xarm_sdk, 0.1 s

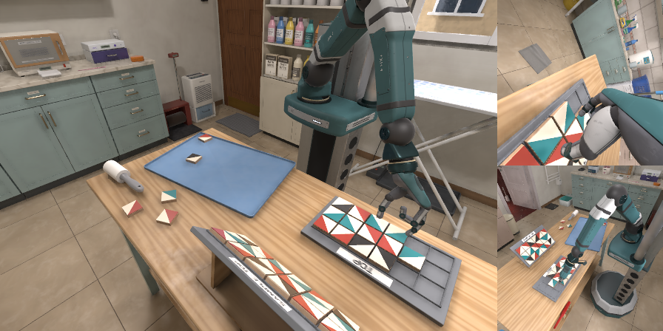R 292 502 65, 44 -5 -90, -19 97 -15, 39, tips 15 10 124, 15 85 125, 6 44 74. Base. Camera 853 616 554, -48 -66 -58, -80 60 -1
arm.set_servo_cartesian([291.6, 501.9, 64.7, -170.8, 24.6, -165.1])
arm.set_gripper_position(348)
arm.move_thumb(15.2, 9.7, 124.4)
arm.move_index(15.1, 84.6, 125.5)
arm.move_middle(6.4, 43.5, 74.0)
base.move(0.0, 0.0, 0.0)

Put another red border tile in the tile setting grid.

arm.set_servo_cartesian([330.6, 466.1, 71.0, -171.5, 24.9, -171.1])
arm.set_gripper_position(350)
arm.move_thumb(15.1, 9.5, 124.4)
arm.move_index(15.1, 84.9, 125.5)
arm.move_middle(6.4, 43.6, 73.8)
